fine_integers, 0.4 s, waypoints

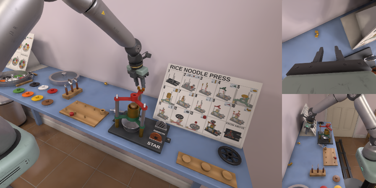R 606 -258 129, 26 -13 -96, -31 -95 5, 38. Base. Camera -41 -518 490, 80 31 -51, 41 -91 9
60603,-25796,12926,29814,-4681,4305,3784,0,0,0

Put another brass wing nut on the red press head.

68608,-22229,4765,28627,-6834,7130,3784,0,1,0
